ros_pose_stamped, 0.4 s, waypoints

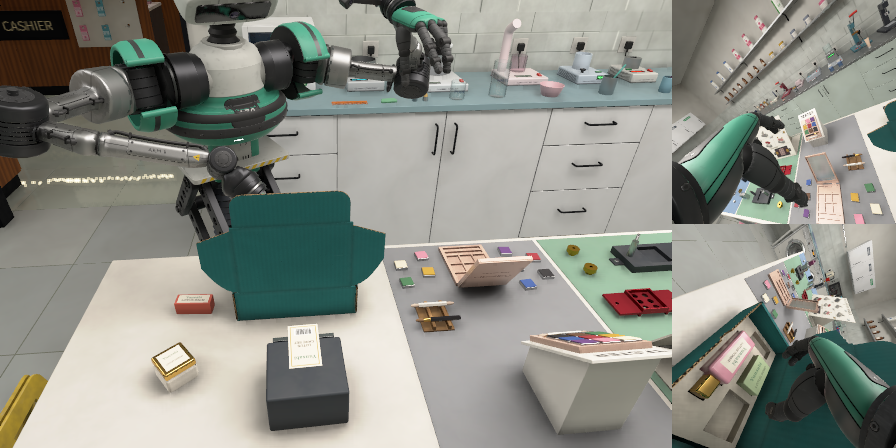R 484 -112 966, 40 -16 -90, 47 88 6, 72, tips 15 4 124, 21 94 126, 3 88 125, -10 40 66, -22 39 60. L 492 189 1271, 42 -7 -91, -89 16 -42, 96, tips 15 12 123, 23 -106 124, 6 -106 125, -10 -40 66, -21 -39 60. Base. Camera 1084 -457 1485, -67 51 -54, 60 80 0
right_pose: {position: {x: 0.4844, y: -0.1121, z: 0.9660}, orientation: {x: 0.245, y: 0.945, z: -0.027, w: 0.217}}
right_gripper: {position: 0.0720}
right_thumb: {thumb_x: 0.0147, thumb_y: 0.0043, thumb_z: 0.1240}
right_index: {index_x: 0.0208, index_y: 0.0943, index_z: 0.1257}
right_middle: {middle_x: 0.0035, middle_y: 0.0883, middle_z: 0.1251}
right_ring: {ring_x: -0.0099, ring_y: 0.0398, ring_z: 0.0663}
right_little: {little_x: -0.0216, little_y: 0.0394, little_z: 0.0598}
left_pose: {position: {x: 0.4918, y: 0.1892, z: 1.2706}, orientation: {x: -0.628, y: 0.748, z: -0.166, w: 0.139}}
left_gripper: {position: 0.0960}
left_thumb: {thumb_x: 0.0152, thumb_y: 0.0123, thumb_z: 0.1230}
left_index: {index_x: 0.0232, index_y: -0.1056, index_z: 0.1243}
left_middle: {middle_x: 0.0062, middle_y: -0.1062, middle_z: 0.1253}
left_ring: {ring_x: -0.0101, ring_y: -0.0401, ring_z: 0.0660}
left_little: {little_x: -0.0214, little_y: -0.0389, little_z: 0.0602}
base: {forward: 0.0000, left: 0.0000, turn_left: 0.000}

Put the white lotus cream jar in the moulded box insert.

right_pose: {position: {x: 0.3924, y: -0.2003, z: 0.9941}, orientation: {x: 0.166, y: 0.976, z: -0.047, w: 0.129}}
right_gripper: {position: 0.0724}
right_index: {index_x: 0.0207, index_y: 0.0948, index_z: 0.1258}
left_pose: {position: {x: 0.4911, y: 0.1887, z: 1.2708}, orientation: {x: -0.628, y: 0.748, z: -0.165, w: 0.139}}
